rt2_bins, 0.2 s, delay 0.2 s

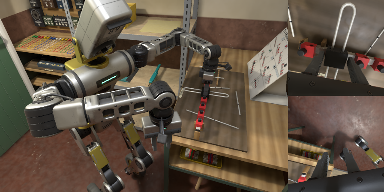R 455 -50 1011, 0 0 -100, -54 -84 0, 35. L 327 427 917, 0 0 -100, 46 -89 0, 55. Base. Camera 743 -359 1547, -60 52 -61, 68 73 -5

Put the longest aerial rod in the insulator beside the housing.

0 128 128 128 128 128 128 175 128 128 137 128 128 128 127 128 128 128
